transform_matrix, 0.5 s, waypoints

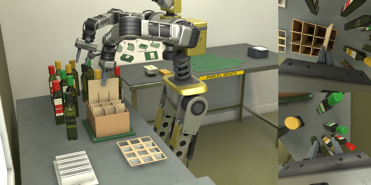R 456 -248 1023, 34 1 -94, 94 3 34, 42. L 399 18 977, 22 0 -98, 2 -100 0, 2. Base. Camera 714 1587 1522, -28 -89 -35, -95 31 -3
right matrix: -0.027 0.939 0.342 0.456 1.000 0.026 0.009 -0.248 0.000 0.342 -0.940 1.023; gripper: 0.042
left matrix: 0.976 0.023 0.215 0.399 0.023 -1.000 0.003 0.018 0.215 0.002 -0.977 0.977; gripper: 0.002
base: 0.000 0.000 0.000

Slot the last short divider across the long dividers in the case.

right matrix: -0.028 0.939 0.342 0.457 1.000 0.026 0.009 -0.248 0.000 0.342 -0.940 1.023
left matrix: 0.984 0.023 0.179 0.406 0.023 -1.000 0.002 0.018 0.179 0.002 -0.984 0.931; gripper: 0.000
